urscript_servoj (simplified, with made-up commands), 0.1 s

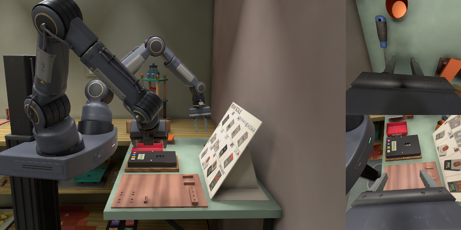R joints 24 30 16 111 18 53 -122, 388 -129 159, -14 69 -71, 98 20 0, 90. L joints 5 45 -32 82 12 44 -118, 528 418 82, 11 -2 -99, -99 -13 -11, 39. Torso joints 567. Base. Camera 616 -1023 443, -16 97 -19, 99 17 1
right: servoj([0.4152, 0.5302, 0.2820, 1.9457, 0.3186, 0.9228, -2.1242])
right: rq_move(45)
left: servoj([0.0869, 0.7822, -0.5609, 1.4226, 0.2080, 0.7673, -2.0523])
left: rq_move(164)
set_torso([0.567])
set_base([0.000, 0.000, 0.0000])

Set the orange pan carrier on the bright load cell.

right: servoj([0.4147, 0.5297, 0.2819, 1.9452, 0.3186, 0.9231, -2.1233])
left: servoj([0.0973, 0.6701, -0.5782, 1.6097, 0.1451, 0.7103, -2.1245])
left: rq_move(111)
set_base([0.000, 0.000, -0.0001])
